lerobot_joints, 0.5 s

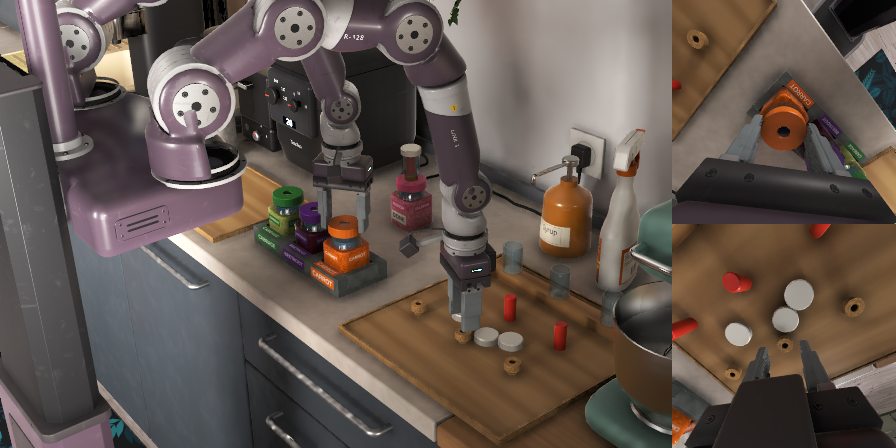R joints 21 58 30 79 1 12 -1, 426 -331 59, 1 0 -100, -37 -93 0, 44. L joints -33 54 21 85 0 20 67, 408 -39 118, -1 1 -100, -56 83 1, 59. Torso joints 961. Base. Camera -495 -1311 914, 51 73 -46, 81 -59 -5
{"right_j1.pos": 21.3, "right_j2.pos": 57.9, "right_j3.pos": 29.9, "right_j4.pos": 79.4, "right_j5.pos": 1.0, "right_j6.pos": 12.4, "right_j7.pos": -0.7, "right_grip.pos": 47, "left_j1.pos": -33.2, "left_j2.pos": 54.3, "left_j3.pos": 20.6, "left_j4.pos": 85.3, "left_j5.pos": 0.1, "left_j6.pos": 20.3, "left_j7.pos": 67.4, "left_grip.pos": 63, "t1.pos": 960.9, "forward.pos": 0.0, "left.pos": 0.0, "turn_left.pos": 0.0}

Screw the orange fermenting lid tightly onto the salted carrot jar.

{"right_j1.pos": 21.4, "right_j2.pos": 58.1, "right_j3.pos": 29.7, "right_j4.pos": 79.1, "right_j5.pos": 1.1, "right_j6.pos": 12.6, "right_j7.pos": -0.8, "right_grip.pos": 47, "left_j1.pos": -33.3, "left_j2.pos": 55.2, "left_j3.pos": 20.8, "left_j4.pos": 84.3, "left_j5.pos": 0.0, "left_j6.pos": 19.9, "left_j7.pos": 52.0, "left_grip.pos": 53, "t1.pos": 960.6, "forward.pos": 0.1, "left.pos": 0.0, "turn_left.pos": 0.0}
